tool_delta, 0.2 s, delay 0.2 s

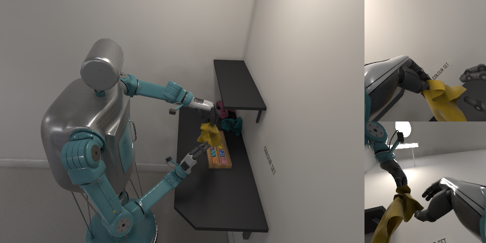R 116 679 700, 75 -32 57, 5 -84 -54, 42, tips 15 18 124, 21 75 125, 4 75 125. L 146 599 762, 46 88 -11, -86 47 20, 0, tips 10 -39 124, 21 -47 125, 4 -52 126. Base. Camera 961, 2 61 79, 100 -3 0

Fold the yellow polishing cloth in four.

R500500518500500500499t500500500i501500500m500500500 L500500500t511457476i496525484m501516491 B500500500
